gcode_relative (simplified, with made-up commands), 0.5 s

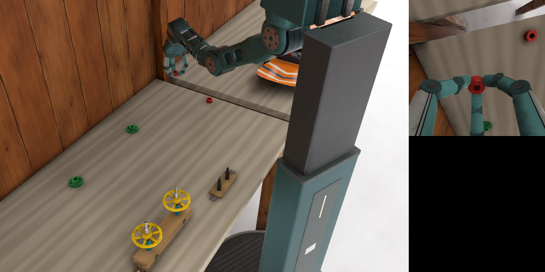R 683 -5 929, 0 0 -100, -96 28 0, 22, tips 0 -19 152, 16 9 152, -17 10 152. Base. Camera -664 793 1855, 63 -45 -63, -57 -82 1

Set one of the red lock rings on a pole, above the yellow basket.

G91 G1 X0.2 Y0.0 Z39.6 A0.0 B0.0 C0.0 S7.4
